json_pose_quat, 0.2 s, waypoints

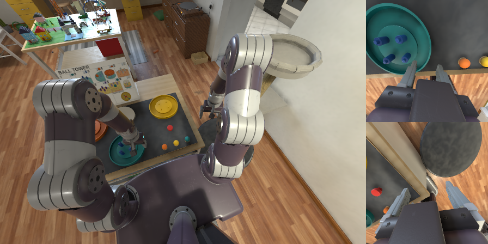R 344 -317 922, 0 0 -100, -41 -91 0, 94. L 329 117 871, 0 1 -100, -26 -96 -1, 50. Base. Camera 4 -24 1570, 48 -17 -86, -34 -94 0
{"right": {"position": [0.344, -0.317, 0.922], "rotation": [0.000, 0.978, -0.208, -0.001], "gripper": 0.094}, "left": {"position": [0.329, 0.117, 0.871], "rotation": [0.005, -0.991, 0.133, 0.001], "gripper": 0.050}, "base": [0.000, 0.000, 0.000]}

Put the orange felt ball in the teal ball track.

{"right": {"position": [0.345, -0.317, 0.921]}, "left": {"position": [0.318, 0.063, 0.864], "rotation": [0.001, -0.973, 0.231, 0.004], "gripper": 0.054}}
